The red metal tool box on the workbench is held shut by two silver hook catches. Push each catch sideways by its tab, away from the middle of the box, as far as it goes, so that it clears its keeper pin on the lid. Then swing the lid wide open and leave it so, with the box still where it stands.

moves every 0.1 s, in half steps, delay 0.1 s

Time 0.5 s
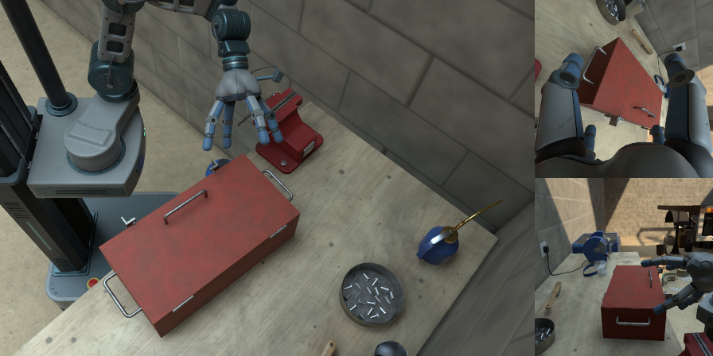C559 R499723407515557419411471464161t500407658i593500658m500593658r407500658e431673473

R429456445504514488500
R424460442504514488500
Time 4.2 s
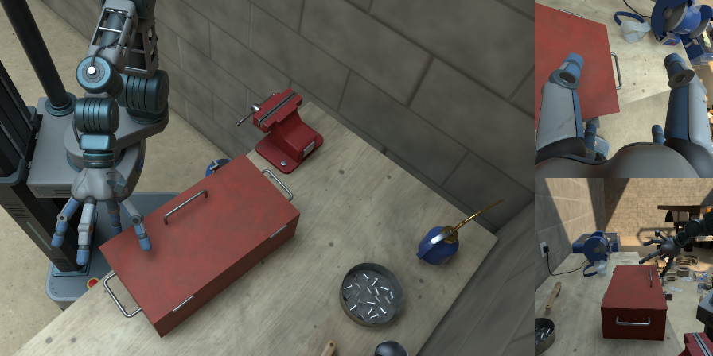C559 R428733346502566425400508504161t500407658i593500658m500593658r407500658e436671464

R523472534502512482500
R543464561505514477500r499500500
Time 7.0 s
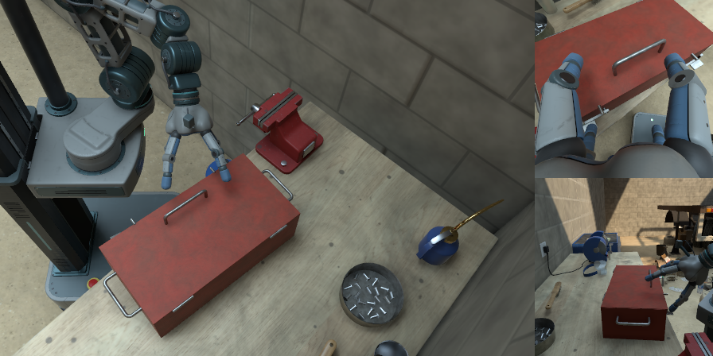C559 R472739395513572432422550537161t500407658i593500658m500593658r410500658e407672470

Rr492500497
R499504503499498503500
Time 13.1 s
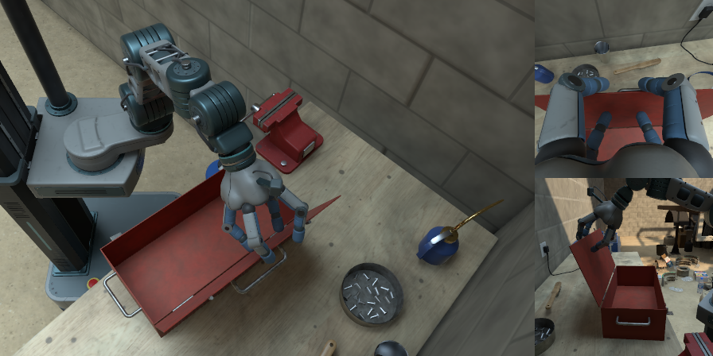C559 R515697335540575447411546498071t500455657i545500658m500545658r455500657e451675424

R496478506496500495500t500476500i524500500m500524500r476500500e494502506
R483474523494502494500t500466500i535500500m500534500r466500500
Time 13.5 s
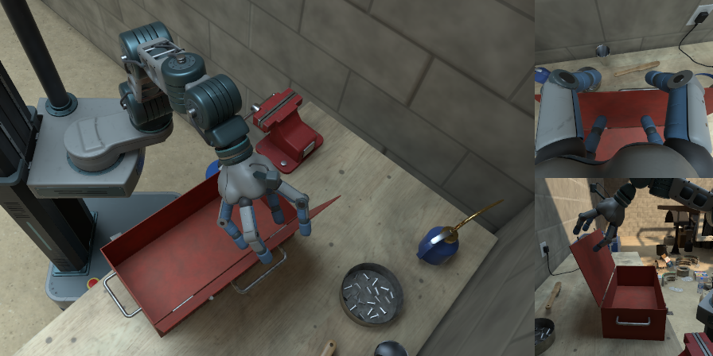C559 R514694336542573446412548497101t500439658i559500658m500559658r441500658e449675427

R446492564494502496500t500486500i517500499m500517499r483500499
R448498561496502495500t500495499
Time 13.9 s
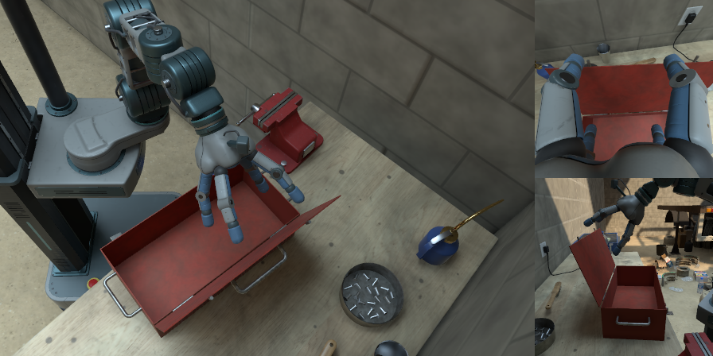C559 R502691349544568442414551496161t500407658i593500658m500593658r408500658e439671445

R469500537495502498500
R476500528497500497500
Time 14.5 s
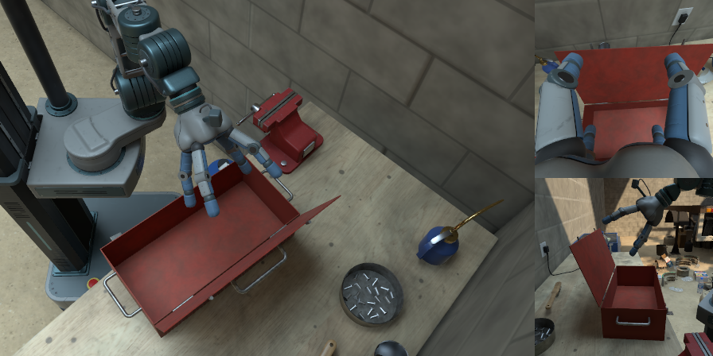C559 R494691358546564438416554494161t500406657i593500658m500594658r407500657e431671458

R500500500
hold
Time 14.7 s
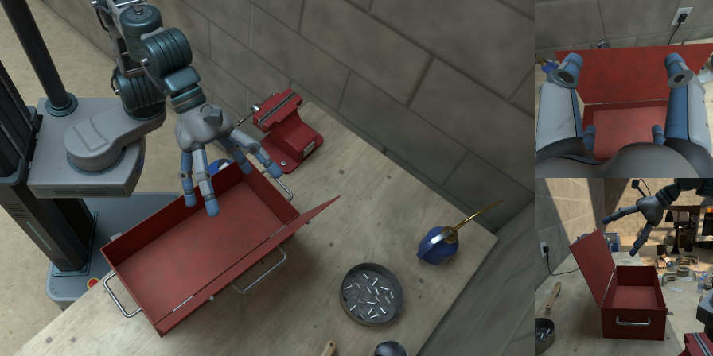C559 R494691359546564438416554495161t500406657i593500658m500594658r407500657e431671458

hold
hold
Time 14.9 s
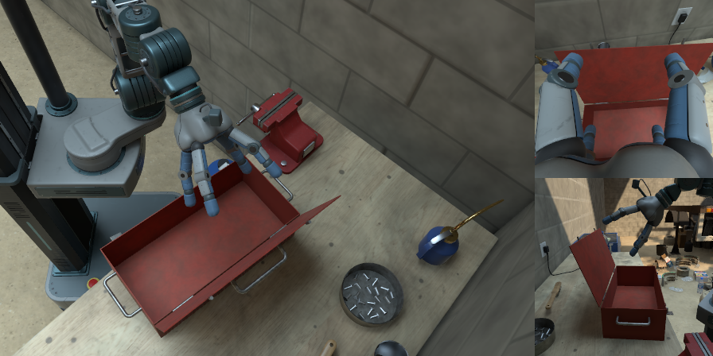C559 R494691359546564438416554494161t500406657i593500658m500594658r407500657e431671459

hold
hold
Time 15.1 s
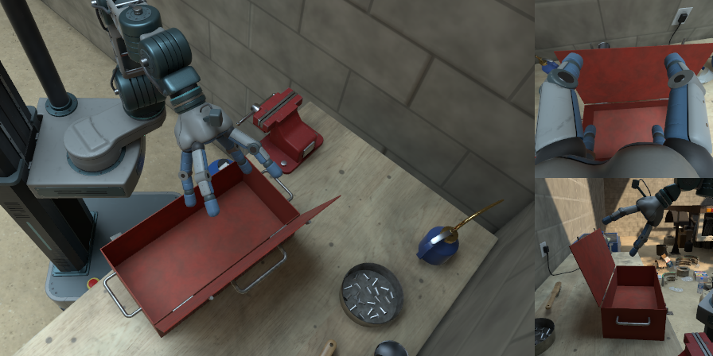C559 R494691359546564438416554494161t500406657i593500658m500594658r407500657e431671458

hold
hold
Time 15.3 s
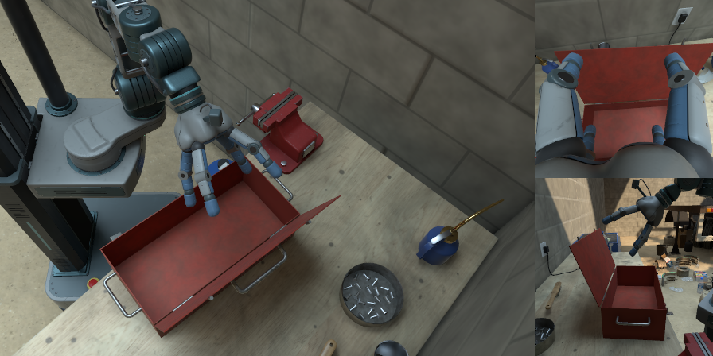C559 R494691359546564438416554494161t500406657i593500658m500594658r407500657e431671458

hold
hold
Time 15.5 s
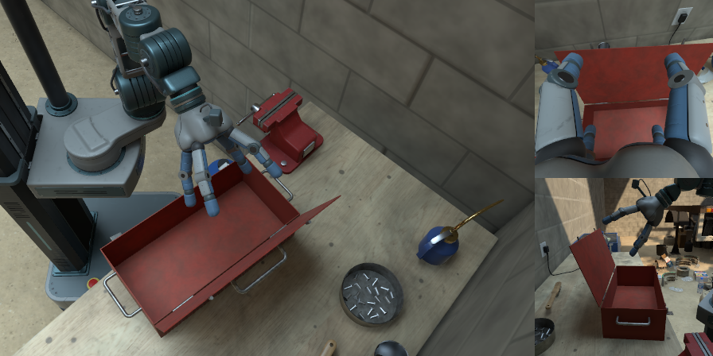C559 R494691359546564438416554494161t500406657i593500658m500594658r407500657e431671458

done
